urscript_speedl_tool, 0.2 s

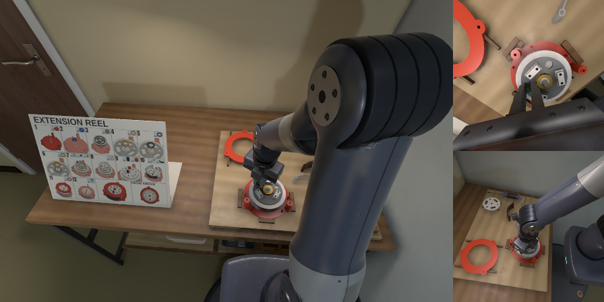R 109 628 370, 0 100 0, 82 0 -57, 13. Base. Camera 1511, 0 78 62, 100 0 0

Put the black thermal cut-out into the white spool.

speedl(in_tool([0.001, -0.001, 0.018, 0.00, 0.00, 0.03]), a=5)
rq_move(255)
set_base([0.000, 0.000, 0.00])
